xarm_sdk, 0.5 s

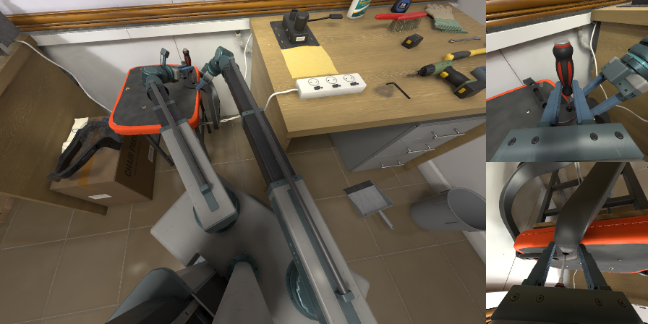R 508 692 592, -20 64 -74, -94 -35 -4, 47. L 494 728 682, 92 16 -36, 17 -98 1, 20. Camera 11 39 1211, 36 27 -89, 59 -81 0
right.set_servo_cartesian([507.6, 692.1, 591.7, -177.0, 41.8, -67.6])
right.set_gripper_position(498)
left.set_servo_cartesian([494.4, 728.5, 682.3, 179.0, -68.7, 10.9])
left.set_gripper_position(212)

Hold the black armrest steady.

right.set_servo_cartesian([508.6, 692.4, 591.6, -177.2, 42.1, -68.8])
right.set_gripper_position(403)
left.set_servo_cartesian([493.8, 728.0, 681.0, 180.1, -68.3, -18.3])
left.set_gripper_position(0)
